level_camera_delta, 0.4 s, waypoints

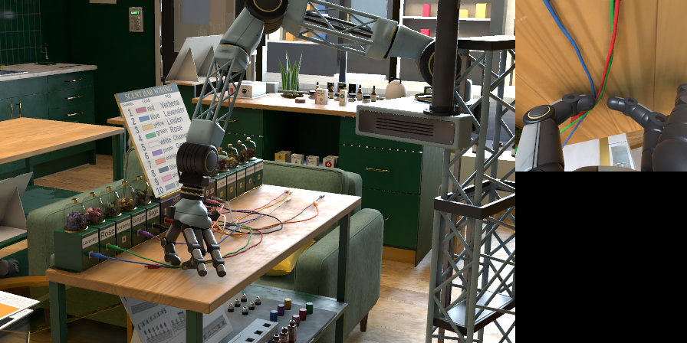R -184 683 1908, -14 97 -21, 67 -7 -74, 17, tips 0 -22 158, 30 124 157, 0 19 160, -30 125 157. Base. Camera 1569, 0 22 98, 100 -2 0

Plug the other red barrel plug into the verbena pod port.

R500493500500500500499t500501500i500500499m500500500r500499500 B500500500
